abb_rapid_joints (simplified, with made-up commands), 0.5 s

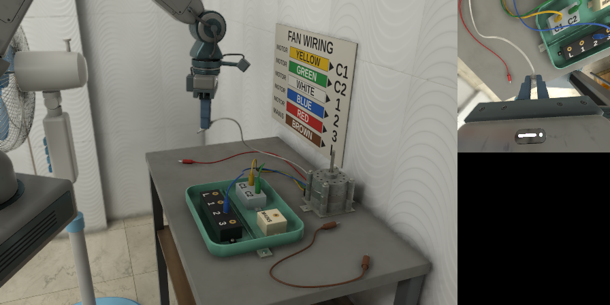R joints 18 34 -29 101 19 53 24, 442 -322 162, -5 3 -100, -98 -18 4, 11. Torso joints 552. Base. Camera -452 -597 491, 89 22 -40, 24 -97 0
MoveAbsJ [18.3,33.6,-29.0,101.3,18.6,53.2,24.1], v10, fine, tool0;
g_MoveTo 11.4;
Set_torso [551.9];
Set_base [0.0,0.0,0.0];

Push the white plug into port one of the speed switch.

MoveAbsJ [11.7,24.4,-41.1,122.7,7.5,23.9,27.4], v300, fine, tool0;
g_MoveTo 0.4;
Set_base [-0.1,0.0,0.0];
